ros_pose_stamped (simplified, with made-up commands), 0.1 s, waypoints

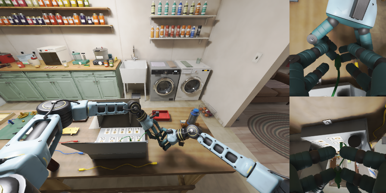R 476 50 105, -6 78 -62, -100 -7 1, 4, tips 19 -10 109, 19 10 109, -19 10 109, -19 -10 109. L 481 59 161, 1 -63 -77, -95 -25 19, 28, tips 19 22 131, 19 -22 131, -19 -22 131, -19 22 131. Base. Camera 138 27 672, 77 25 -59, 30 -95 0
right_pose: {position: {x: 0.4764, y: 0.0497, z: 0.1053}, orientation: {x: -0.657, y: 0.616, z: 0.320, w: 0.296}}
right_gripper: {position: 0.0036}
right_thumb: {thumb_x: 0.0186, thumb_y: -0.0098, thumb_z: 0.1089}
right_index: {index_x: 0.0186, index_y: 0.0099, index_z: 0.1087}
right_middle: {middle_x: -0.0186, middle_y: 0.0105, middle_z: 0.1090}
right_ring: {ring_x: -0.0186, ring_y: -0.0104, ring_z: 0.1089}
left_pose: {position: {x: 0.4813, y: 0.0593, z: 0.1606}, orientation: {x: 0.766, y: -0.547, z: 0.201, w: 0.271}}
left_gripper: {position: 0.0279}
left_thumb: {thumb_x: 0.0186, thumb_y: 0.0223, thumb_z: 0.1314}
left_index: {index_x: 0.0186, index_y: -0.0218, index_z: 0.1310}
left_middle: {middle_x: -0.0186, middle_y: -0.0224, middle_z: 0.1310}
left_ring: {ring_x: -0.0186, ring_y: 0.0218, ring_z: 0.1310}
base: {forward: 0.0000, left: 0.0000, turn_left: 0.000}

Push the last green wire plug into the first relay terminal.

right_pose: {position: {x: 0.4762, y: 0.0500, z: 0.1055}, orientation: {x: -0.655, y: 0.619, z: 0.319, w: 0.294}}
right_gripper: {position: 0.0038}
right_thumb: {thumb_x: 0.0186, thumb_y: -0.0100, thumb_z: 0.1089}
right_index: {index_x: 0.0186, index_y: 0.0102, index_z: 0.1086}
right_middle: {middle_x: -0.0186, middle_y: -0.0005, middle_z: 0.1020}
right_ring: {ring_x: -0.0186, ring_y: -0.0013, ring_z: 0.1021}
left_pose: {position: {x: 0.4814, y: 0.0582, z: 0.1593}, orientation: {x: 0.767, y: -0.547, z: 0.199, w: 0.269}}
left_gripper: {position: 0.0278}
left_thumb: {thumb_x: 0.0186, thumb_y: 0.0222, thumb_z: 0.1316}
left_index: {index_x: 0.0186, index_y: -0.0225, index_z: 0.1315}
left_middle: {middle_x: -0.0186, middle_y: -0.0226, middle_z: 0.1314}
left_ring: {ring_x: -0.0186, ring_y: 0.0217, ring_z: 0.1311}
base: {forward: -0.0001, left: 0.0001, turn_left: 0.000}
